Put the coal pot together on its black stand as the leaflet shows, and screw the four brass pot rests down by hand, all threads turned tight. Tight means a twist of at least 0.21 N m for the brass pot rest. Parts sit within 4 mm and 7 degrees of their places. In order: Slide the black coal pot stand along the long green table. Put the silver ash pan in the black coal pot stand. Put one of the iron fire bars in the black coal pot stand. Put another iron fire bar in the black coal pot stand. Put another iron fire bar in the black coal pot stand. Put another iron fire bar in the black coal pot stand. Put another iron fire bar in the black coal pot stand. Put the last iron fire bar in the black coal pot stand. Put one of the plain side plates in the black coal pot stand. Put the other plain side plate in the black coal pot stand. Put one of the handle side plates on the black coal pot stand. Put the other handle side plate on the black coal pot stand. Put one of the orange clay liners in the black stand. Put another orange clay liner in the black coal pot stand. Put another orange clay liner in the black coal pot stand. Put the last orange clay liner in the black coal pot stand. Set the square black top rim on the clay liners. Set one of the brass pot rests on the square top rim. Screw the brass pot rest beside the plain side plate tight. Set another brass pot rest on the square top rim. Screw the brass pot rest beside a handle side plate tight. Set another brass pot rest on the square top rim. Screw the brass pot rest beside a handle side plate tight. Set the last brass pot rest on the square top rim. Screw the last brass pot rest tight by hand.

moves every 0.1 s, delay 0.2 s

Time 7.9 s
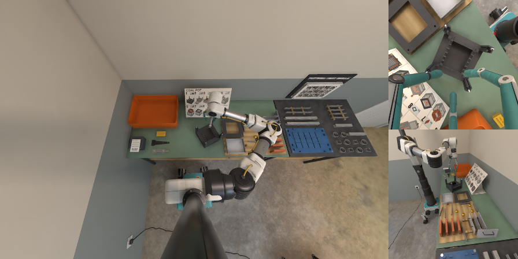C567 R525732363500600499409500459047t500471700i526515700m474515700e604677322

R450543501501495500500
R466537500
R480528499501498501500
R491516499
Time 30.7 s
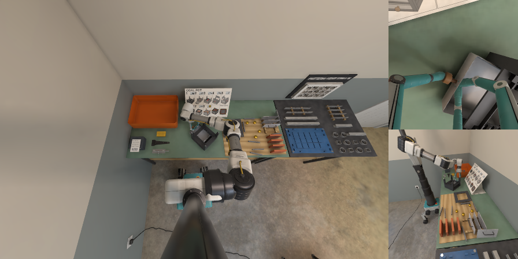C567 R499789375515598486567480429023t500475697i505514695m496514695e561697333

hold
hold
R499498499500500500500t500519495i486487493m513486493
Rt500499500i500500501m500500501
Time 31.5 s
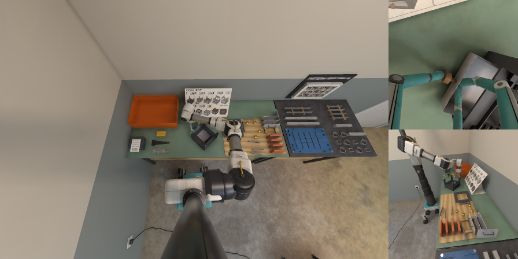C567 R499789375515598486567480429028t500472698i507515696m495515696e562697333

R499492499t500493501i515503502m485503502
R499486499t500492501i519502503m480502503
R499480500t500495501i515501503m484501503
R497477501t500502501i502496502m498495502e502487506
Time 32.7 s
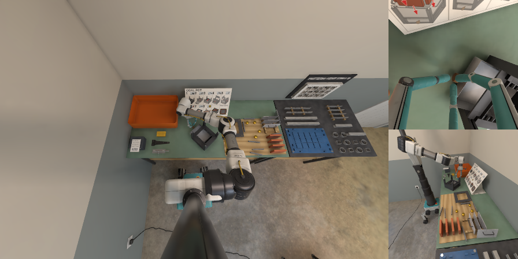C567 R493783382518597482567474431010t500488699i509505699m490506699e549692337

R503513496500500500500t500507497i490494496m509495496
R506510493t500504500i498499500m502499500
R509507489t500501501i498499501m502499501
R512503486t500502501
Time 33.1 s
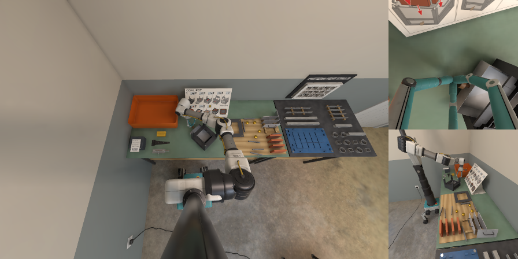C567 R494788381518597481567474431000t500493698i505503698m494503698e547694336

R515501483t500504500i497498500m504498500
R518499481t500505500
R518499481t500504499i495497498m506498498
R516499482t500505498i492496497m508496497
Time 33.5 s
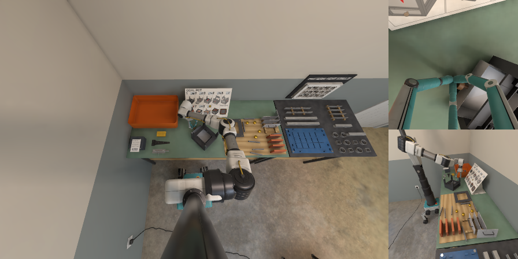C567 R498789377518597482568474431000t500494700i505503700m495503700e555696335

R512499485t500505498
R509499489
hold
hold
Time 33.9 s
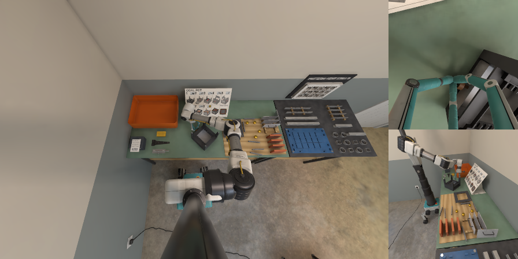C567 R503789372518597482568474431000t500494700i505502700m495502700e562697333

hold
R500499498
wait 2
R497496502
R494492505
R492484506
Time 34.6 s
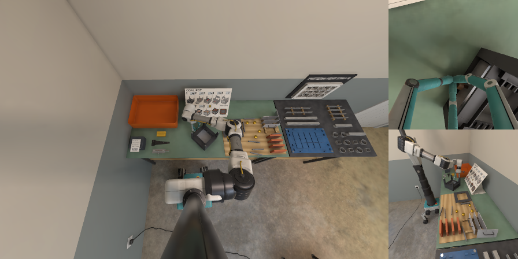C567 R503789372518597481567474431000t500494700i505502700m495502700e563697333

R493475504i494497497m507497497
R495464502t500488502i509505502m491506502
R497454501501500501500t500463504i538522504m462523504
R498443500503500502500t500441501i556533500m444533500
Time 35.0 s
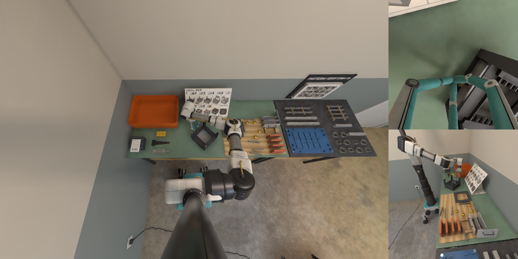C567 R501782373518597481568474431002t500492700i506503700m494503700e562694335

R498434501504500504500t500451497i546527496m454526496e522471508
R498431501505500505500t500472496i523514496
R497430501506500507500
R496435502508500508500i504502499
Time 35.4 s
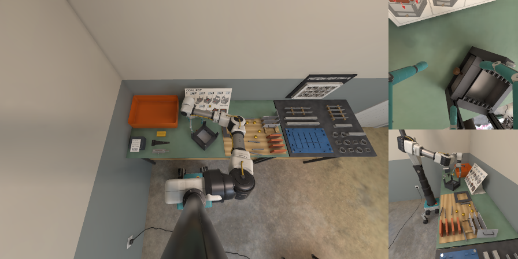C567 R500763374514598486568480430131t500428700i561536700m438536700e569685337

R496442502509500509500
R496457502508500508500
R496472502507500507500
R497491501505500505500
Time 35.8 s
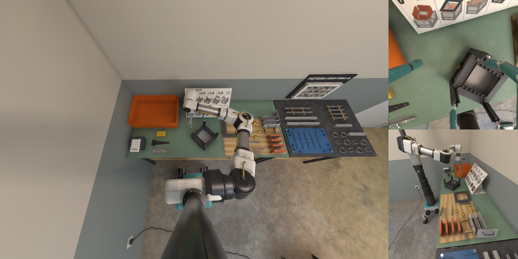C567 R499744376505600495570493429137t500425700i565538699m435537699e576678337

R498502500
R499506499
hold
R498501499
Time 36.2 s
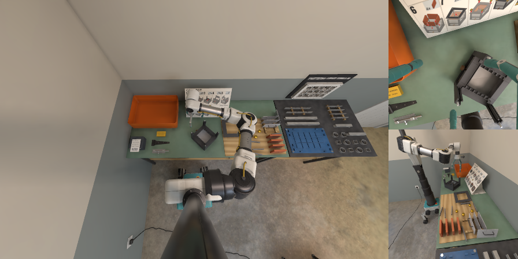C567 R498743377500600500570499428137t500425700i565538699m435537699e579679336

hold
hold
R499499499
B499497500
B497489500
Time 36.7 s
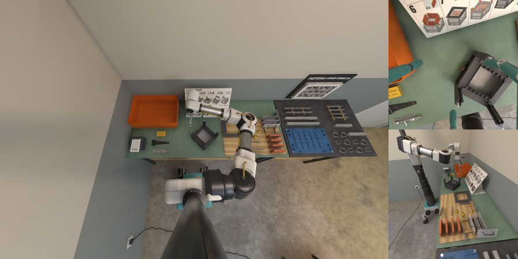C567 R498743377500600500570500428137t500425700i565538699m435537699e579679336

B493477500
B490466500
B487456500
B485449500
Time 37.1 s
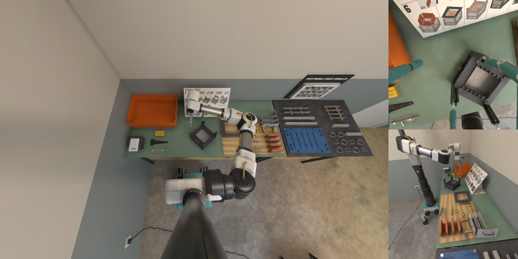C567 R501743377501600500570499429137t500425700i565538699m435537699e585679336

B482443501
B481440501
B481439500
B482441500
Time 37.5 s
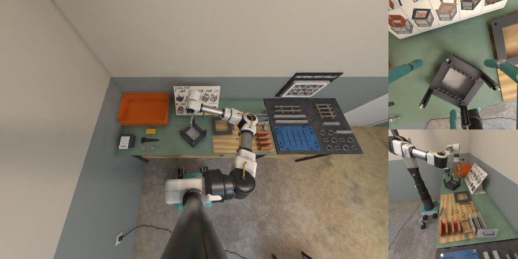C567 R500743377500600500570500428137t500425700i565538699m435537699e582679336

B483444500
B484449500
B486456500
B489465500
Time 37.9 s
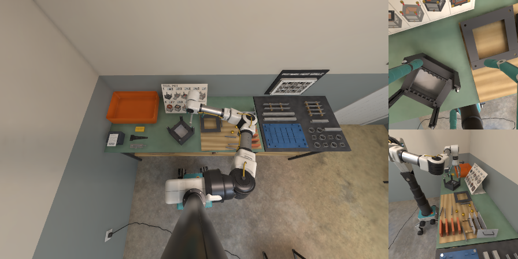C567 R497743377500600500570500428137t500425700i565538699m435537699e578679336

B492475500
B496487500
hold
hold
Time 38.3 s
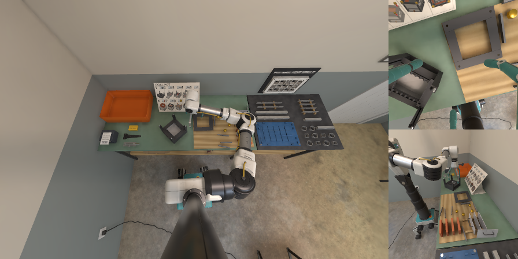C567 R494743377500600500570500429137t500425700i565538699m435537699e573679337

R501494499500501499500t500498499i501501500m499501500 B500500500
R511490498500504500500
R528487497500509500500t500499500
R543488497500515499500
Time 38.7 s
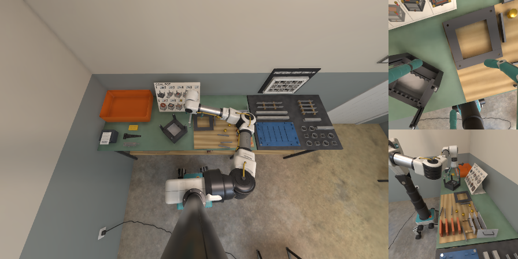C567 R498742377501600500569499428139t500424699i566538699m435538699e580678336

R556491495500520499500
R563494495500523498500
R566497494500525498500
R567500495500526497500
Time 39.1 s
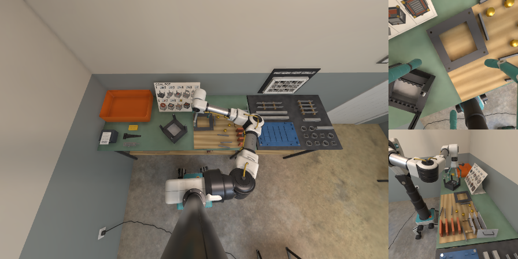C567 R514739376501600500553499415140t500424699i566538699m434538699e592677331

R568502495500526497500
R568504495499526497500
R569505495499526498500
R568506495499526498500
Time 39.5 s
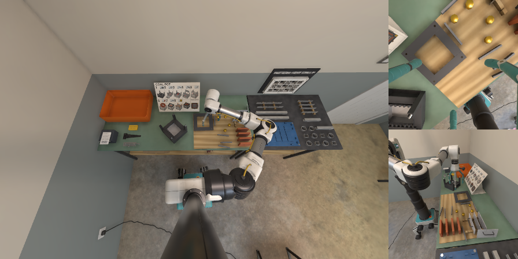C567 R536740375504600499527498404140t500424699i566538699m434538699e607676321

R569507494499526498500
R568508495499526497500
R569510495499526497500
R569511495498526497500e528489467
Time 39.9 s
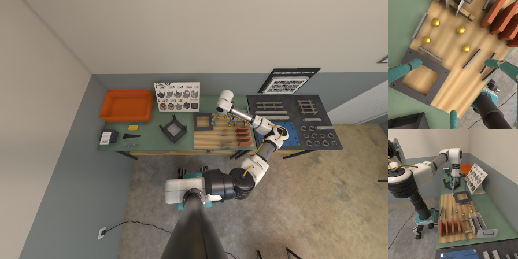C567 R559742373505600496497497400140t500424699i566538699m434538699e619675309

R569512495498526498500
R568512495499526498500
R568514495499526498500
R568515495499526498500
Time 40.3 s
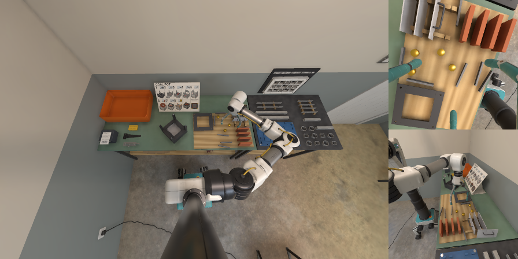C567 R581747371506600493468495405140t500424699i566538699m434538699e627672299

R567518495498525499500
R567519496498525499500
R566523495498525499500
R564526496499524498500
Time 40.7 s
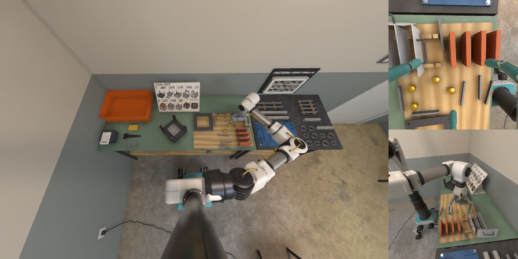C567 R603753370504599489442493419140t500424699i566538699m434538699e631670292

R558530495499522498500
R549532496499518499500
R533530497500513499500
R519524498
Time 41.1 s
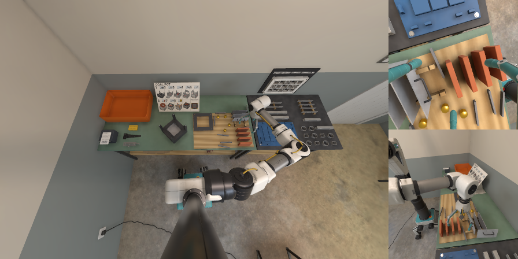C567 R623762369502599486423492436140t500424699i566538699m434538699e632671289

R507514498500503499500
R502506498
hold
hold
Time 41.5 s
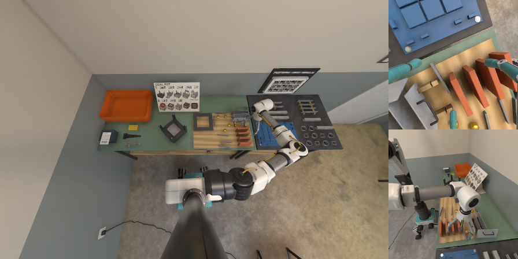C567 R628769368501599486420492441140t500424699i566538699m434538699e631673289

hold
hold
hold
hold
R498498499
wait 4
R499504499
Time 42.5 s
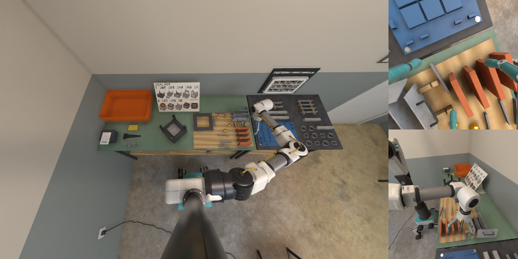C567 R627769368501599486420493441140t500424699i566538699m434538699e631673289

R498512499
R498524499e494509507
R498533499e493510507
R498535499e492513509
R498533499
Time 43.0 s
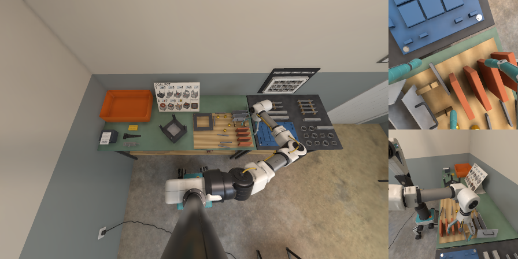C567 R627774368501599486420493441140t500424699i566538699m434538699e630675290

R499527499
R499521499
hold
R499506498
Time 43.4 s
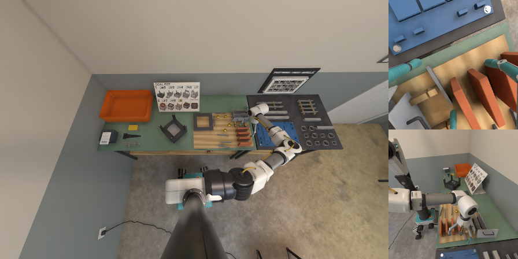C567 R627785368501599485420492441140t500424699i566538699m434538699e628679292

hold
Rt500503500i497498500m503498500
Rt500509500i492495500m508495500
Rt500512500i489493500m511493500
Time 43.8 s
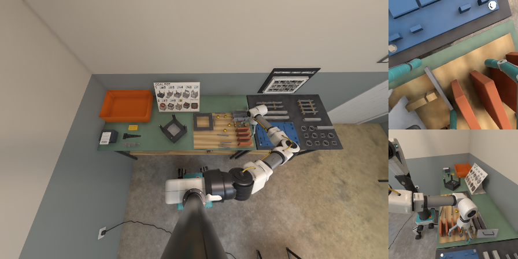C567 R627787368501599486420493441139t500424699i566538699m435538699e627680293

Rt500512500i490494500m510495500
Rt500504501i495497501m506496501
Rt500507501i493496501m510491501
R499498499t500510501i490494501m515487501
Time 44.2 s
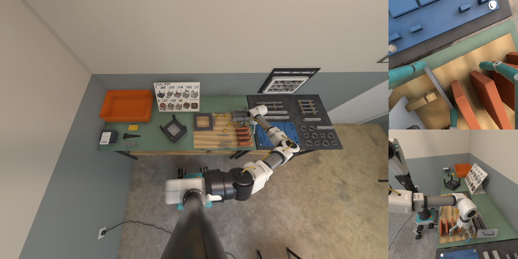C567 R627788368502599486420493441118t500434699i553531699m443536699e627680293

Ri491495500m513487500
Rt500515500i492495500m515485500
Rm513484500
hold
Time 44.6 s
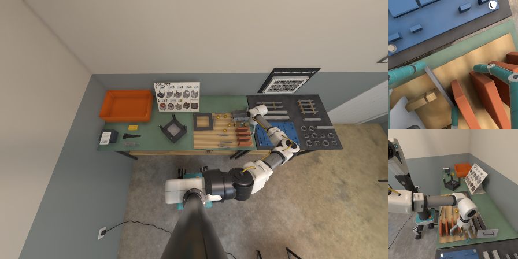C567 R627788368502599486420493441108t500433700i543525700m445536699e627680293

Rt500512500i500500499m511483500
Rt500509500i504503500m508485500
R499494499t500506500i508505500m504488500
R499488499t500506500i508505500m504490500
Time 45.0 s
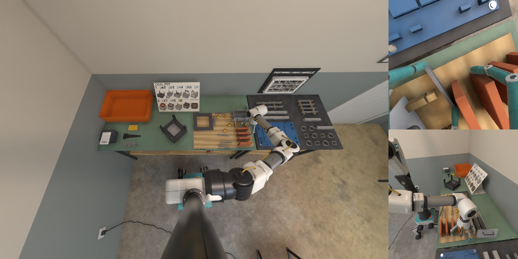C567 R627788368502599486420493441106t500434699i540523700m445536699e627680293

R499478499t500510501i501501500m508488501
R499468499t500514500i493496499m515485500
R499460499m516484500
R498458499i495497500
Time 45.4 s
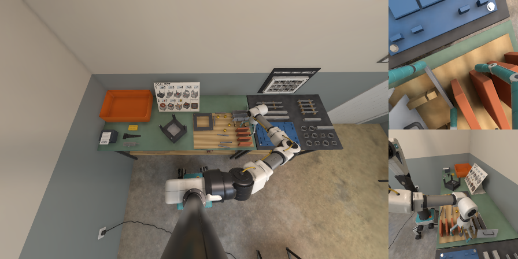C567 R627784368502599486420493441112t500434699i546527700m442535699e629678291

R492460499500503500500t500511500i500500501m514484500
R482465498500507500500t500509501i505502501m510487501
R467469498500513500500t500507501i507504501m507489501
R453471498500519500500t500505501i507504500m506491501
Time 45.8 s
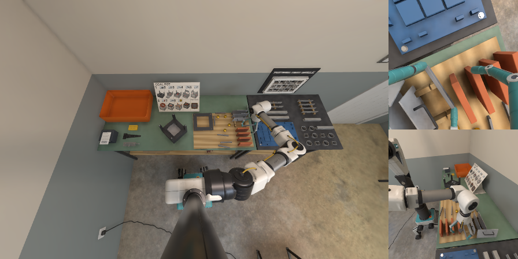C567 R626771368501599486419493442107t500435699i541524700m443535699e631673289

R441473497500524500500t500509500i501501499m510488500
R434474497500527500500t500513500i493496499m516485500e497498507
R432476497500528501500i492495500m517484500e496499508
R431478497500529501500m516484500e494501511
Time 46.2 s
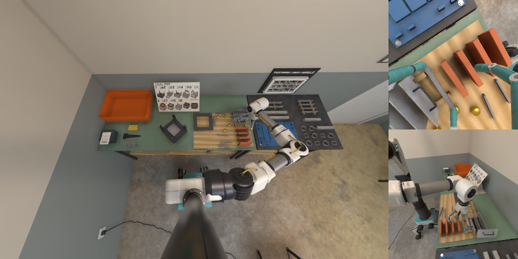C567 R611763368499599486408494461112t500434699i546527700m442535699e631672290

R431480497500529501500i499500500m514484500e492503514
R430481497499529501500t500509501i505503500m509486500
R430482497499529500500t500507501i507504500m507488500
R430482496500529500500t500505500i508504500m505491500
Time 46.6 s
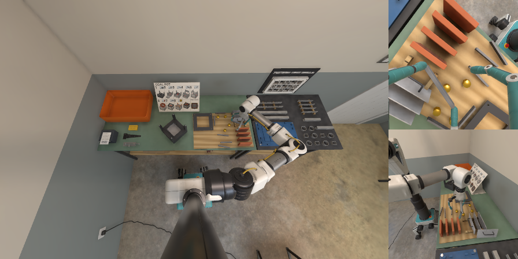C567 R588756368494599488401493492106t500435699i540523700m444535699e629673294

R429483496500529500500t500510500i501500500m510488500
R429484496500529501500t500514500i493496500m516485500
R429485496500529501500m517484500
R429486496500530501500m516484500
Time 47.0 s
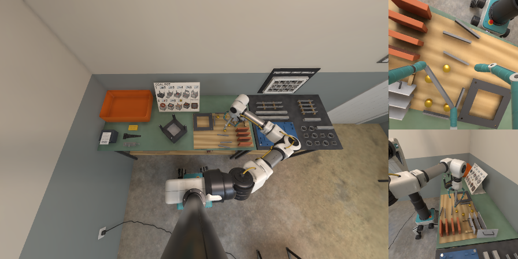C567 R566751368491599490403494525112t500434699i546526700m442535699e624676301

R429487496500530500500t500511501i501501500m512485500e476510526
R429488497500530500500t500508501i505503500m508487501
R429489496500529500500t500506501i507504500m506489501
R429490496500529501500i506503500m506490500
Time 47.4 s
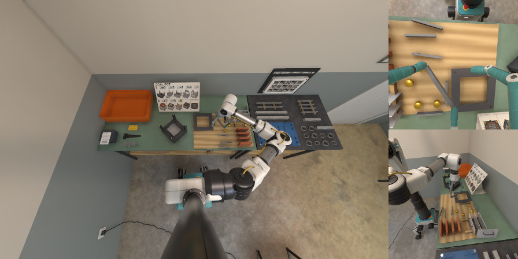C567 R543747367488599494417493555107t500434699i541524700m443535699e616680310

R428490496500529501500t500511500i498499500m513487500
R428491496500530501500t501514500i493496500m517485500
R428493496500530500500
R428494496500530500500i496498500m515483500
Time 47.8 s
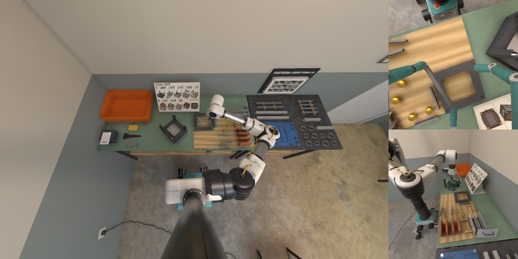C567 R520744367486599498439493579110t500434699i545526700m443535699e603685320

R428496496501530500500t500511500i501501500m512484500
R428497496501529500500t501508500i505503500m508487500e444512524
R428500496501529500500t501506501i508504500m506489501e441511521
R428502496501529500500t500505501i507504500m506491501e438511518
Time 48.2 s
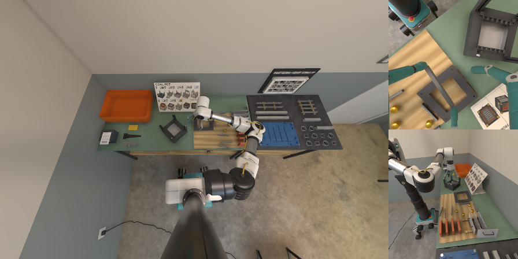C567 R497743366486599502469493595107t500435699i541524700m443535699e586690329

R428507496500530501500t500510501i500501500m511488501e435513513
R428511496500529501500t500513500i493496500m517485500
R434520496501527501500t500514500i492495500
R442530496501524500500
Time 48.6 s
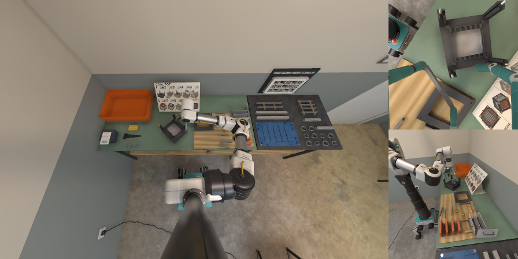C567 R474744366488599506501494600112t500434700i546527700m443534700e565694334

R456540496501518500500m514483500
R473546497501511500500t500510500i503502500m510485500
R487545498t500507500i506504500m507487500
R496537499t500506500i508505500m505490500e498513492
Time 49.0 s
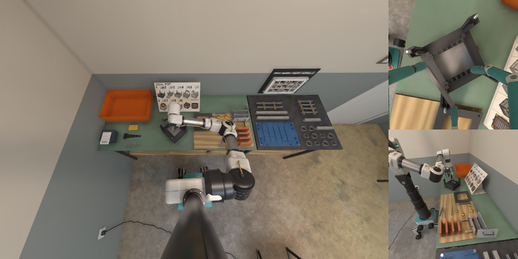C567 R457755366490599509526493596106t500435699i540523700m444536699e550701332

R499525499t500507501i504502500m507489500
Rt500512501i496498500m514486500
Rt500513501i492495500m517484500
Rt500514500
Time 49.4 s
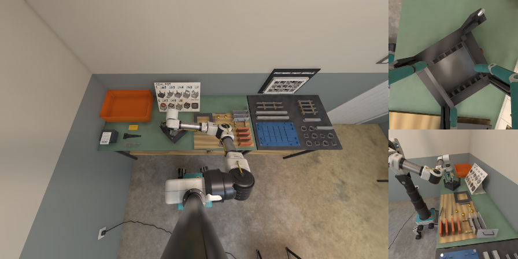C567 R456767366491599510529493595113t500434699i547527700m442534699e549704330

hold
Rt500512500i501501499m513484500
R499500499t500507501i507504500m507487501
R499503499t500506500i509505500m505490500
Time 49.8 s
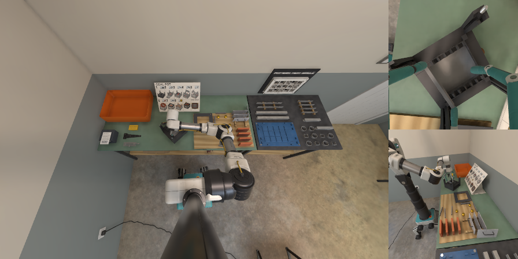C567 R456767366490599510529493595105t500435699i540523700m444536699e549704330

R499508498t500505500i508504500m505491500
R499512498t500510500i499499500m512488500
R499516498500499500500t500513501i492495500m517485500
R499515499t500514501i491495500
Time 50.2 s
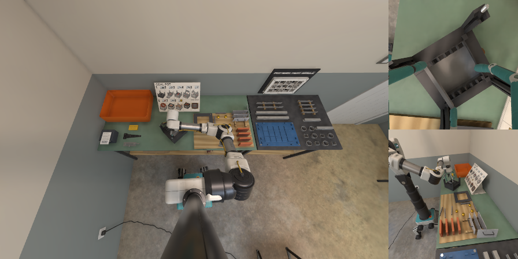C567 R455769366490599511529493595114t500434699i549528700m442535699e549705329

R499513499m515484500
Rt500512500i500501500m512484500
Rt500508500i505503500m509486500
Rt500506500i508504500m506488500
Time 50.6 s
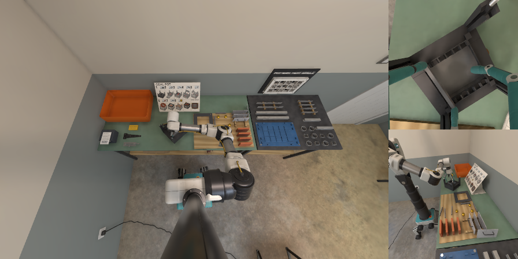C567 R455774366490599510528493596106t500435699i540523700m444536699e549707328

Rt500505501i508504500m505490501
Rt500509501i502501500m507488501
Rt500513501i493496500m513484501
Rt500506500i496498500m507492500
